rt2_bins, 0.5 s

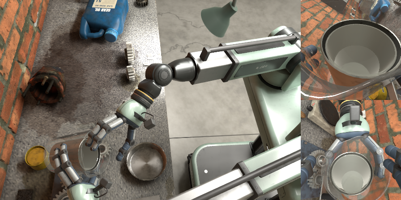R 670 172 341, 59 73 -35, 47 4 88, 103, tips 0 -62 145, 12 58 147, -12 58 147. L 759 172 303, 29 -95 -8, -48 -7 -87, 102, tips 0 62 145, 12 -58 147, -12 -57 147. Camera 573 447 996, -3 -54 -84, -100 5 0

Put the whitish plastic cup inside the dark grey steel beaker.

0 119 119 134 128 128 128 48 128 129 128 128 128 128 128 127 128 128 128 128 128 128 128 77 128 128 128 128 128 128 128 128 128
